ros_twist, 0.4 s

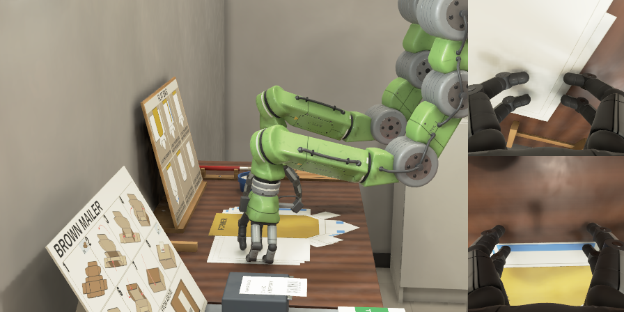R 463 -85 23, 0 0 -100, -100 -1 0, 120, tips 18 -68 147, 18 68 147, -18 68 146, -18 -68 147. L 483 290 3, 15 -2 -99, -31 95 -7, 44, tips 18 30 130, 18 -30 131, -18 -30 131, -18 30 131. Base. Camera 359 1881 617, 10 -97 -24, -99 -10 0

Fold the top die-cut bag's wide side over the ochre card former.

right_twist: {linear: {x: -0.001, y: -0.005, z: -0.009}, angular: {x: 0.00, y: 0.00, z: 0.00}}
right_gripper: {position: 0.120}
right_thumb: {thumb_x: 0.000, thumb_y: 0.000, thumb_z: 0.000}
right_index: {index_x: 0.000, index_y: 0.000, index_z: 0.000}
right_middle: {middle_x: 0.000, middle_y: 0.000, middle_z: 0.000}
right_ring: {ring_x: 0.000, ring_y: 0.000, ring_z: 0.000}
left_twist: {linear: {x: 0.001, y: -0.030, z: -0.001}, angular: {x: 0.00, y: 0.00, z: 0.00}}
left_gripper: {position: 0.045}
left_thumb: {thumb_x: 0.000, thumb_y: 0.000, thumb_z: 0.000}
left_index: {index_x: 0.000, index_y: 0.000, index_z: 0.000}
left_middle: {middle_x: 0.000, middle_y: 0.000, middle_z: 0.000}
left_ring: {ring_x: 0.000, ring_y: 0.000, ring_z: 0.000}
cmd_vel: {linear: {x: 0.000, y: 0.000}, angular: {z: 0.000}}
